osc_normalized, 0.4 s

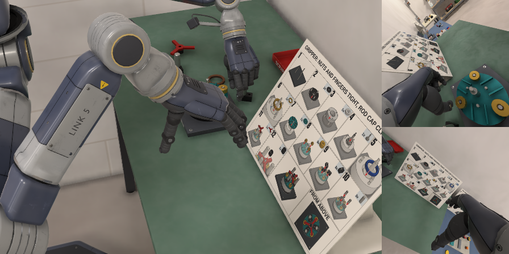R 376 -380 327, 0 0 -100, 100 0 0, 96, tips 15 -12 123, 21 106 124, 4 106 125, -13 107 122, -28 104 102. L 599 44 86, 0 -3 -100, 0 100 -3, 27, tips 12 -18 124, 15 -77 125, 6 -44 74, -10 -40 66, -21 -39 60. Base. Camera 200 -973 865, 20 74 -64, 96 -28 -2

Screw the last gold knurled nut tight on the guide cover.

[-0.002, 0.002, 0.001, 0.000, 0.000, 0.000, -1.00, 0.000, 0.000, 0.000, 0.000, 0.000, 0.000, 0.000, 0.000, 0.000, 0.000, 0.000, 0.000, 0.000, 0.000, 0.000, -0.129, 0.223, -0.020, 0.054, 0.002, 0.000, 0.43, 0.019, 0.028, 0.002, 0.000, 0.000, 0.000, 0.000, 0.000, 0.000, 0.000, 0.000, 0.000, 0.000, 0.000, 0.000, 0.000, 0.000, 0.000]
